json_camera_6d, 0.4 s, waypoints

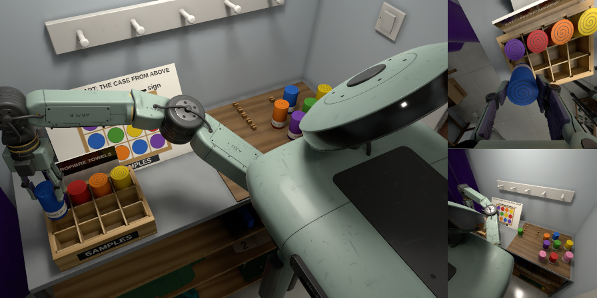R -431 103 880, -1 75 67, 99 -8 10, 49. Base. Camera 1709, 2 -68 -73
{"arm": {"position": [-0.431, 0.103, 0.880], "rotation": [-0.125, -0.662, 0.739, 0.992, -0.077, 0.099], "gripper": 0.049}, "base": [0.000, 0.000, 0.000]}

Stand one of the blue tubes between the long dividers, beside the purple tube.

{"arm": {"position": [-0.431, 0.135, 0.914], "rotation": [-0.124, -0.671, 0.731, 0.992, -0.077, 0.098], "gripper": 0.042}, "base": [0.000, 0.000, 0.000]}
